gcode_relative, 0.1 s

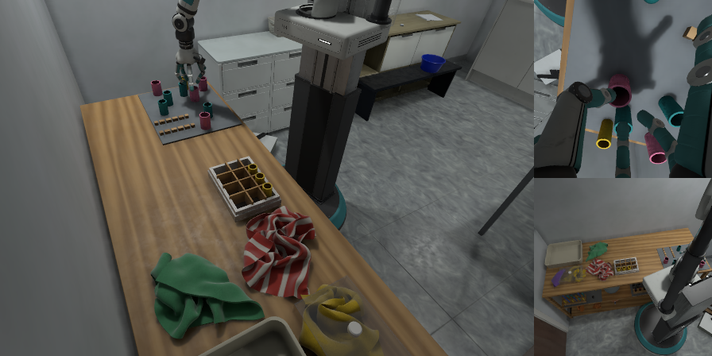R 338 -446 110, 0 1 -100, 65 -76 0, 42, tips 0 -29 147, 113 -37 129, 17 23 147, -17 23 146, -112 -36 129. Base. Camera 1054 738 769, -54 -50 -68, -71 70 5

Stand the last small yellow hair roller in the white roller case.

G91 G1 X-7.1 Y-26.2 Z-0.1 A-0.1 B-0.1 C-1.2 S42.2
